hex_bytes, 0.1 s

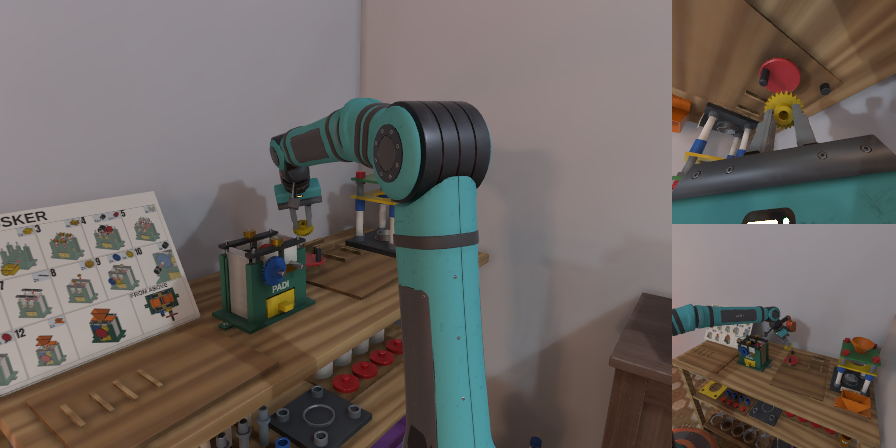R -87 310 1176, 7 89 45, -97 16 -17, 24. Base. Camera 464, 0 26 97, 100 0 0

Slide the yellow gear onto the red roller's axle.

8D67B17608017077F0FFF800800800
